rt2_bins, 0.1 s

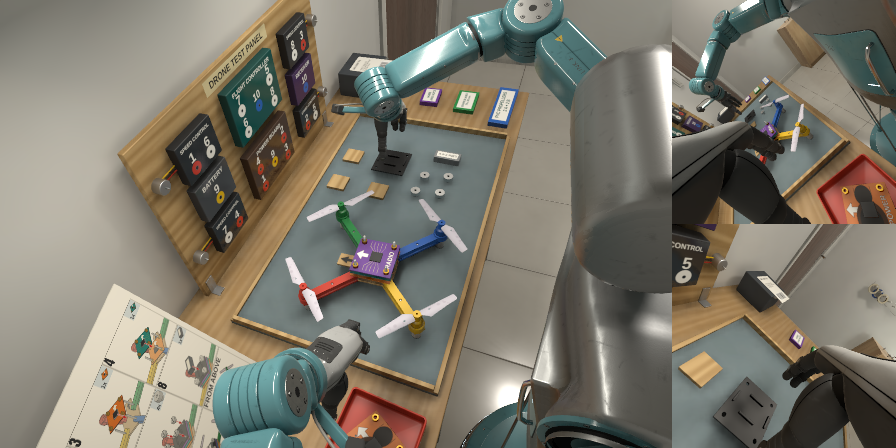R 583 -379 104, -1 0 -100, 9 -100 0, 91, tips 15 -6 124, 21 100 125, 4 100 125. L 395 194 182, 0 0 -100, -8 100 0, 96, tips 15 12 123, 21 -104 125, 4 -106 125. Base. Camera 234 378 778, 38 -54 -75, -88 -47 -11

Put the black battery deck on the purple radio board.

0 129 126 118 128 128 128 13 128 128 128 128 128 128 128 128 128 128 128 128 128 128 128 0 128 128 128 128 128 128 128 128 128 128 128 128
